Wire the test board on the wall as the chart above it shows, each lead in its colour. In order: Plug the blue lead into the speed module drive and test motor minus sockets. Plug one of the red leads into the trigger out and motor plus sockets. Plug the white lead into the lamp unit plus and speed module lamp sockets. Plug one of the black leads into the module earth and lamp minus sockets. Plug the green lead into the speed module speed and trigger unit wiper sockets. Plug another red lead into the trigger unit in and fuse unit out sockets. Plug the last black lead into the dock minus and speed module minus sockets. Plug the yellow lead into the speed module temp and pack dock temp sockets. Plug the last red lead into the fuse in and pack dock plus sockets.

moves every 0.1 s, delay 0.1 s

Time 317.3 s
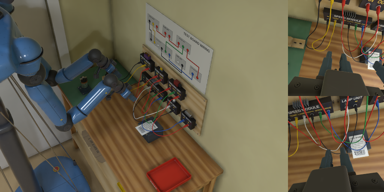C543 R487798565549582530552500415022e398786510 L465783600549582530552500415022e368777588

R499499499 L499499499
L499499498
hold
hold
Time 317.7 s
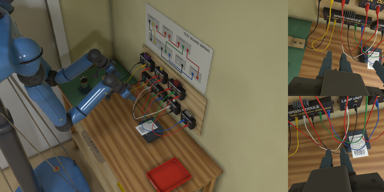C543 R487797565549582530552500415022e398786509 L465782600549582530552500415022e368777588

hold
hold
hold
hold
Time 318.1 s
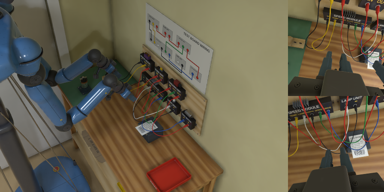C543 R487798565549582530552500415022e398786509 L465783600549582530552500415022e368777588

hold
hold
hold
hold
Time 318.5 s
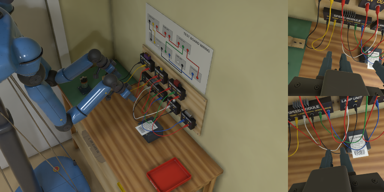C543 R487798565549582530552500415022e398786509 L465783600549582530552500415022e368777588

done
